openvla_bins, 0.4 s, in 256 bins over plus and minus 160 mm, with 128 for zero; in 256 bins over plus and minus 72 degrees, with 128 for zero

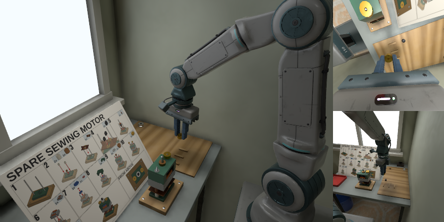R 52 84 821, -1 87 49, -75 -33 57, 22. Base. Camera 626, 1 -87 -48

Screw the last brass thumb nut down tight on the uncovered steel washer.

92 127 87 128 79 101 0 128 128 128
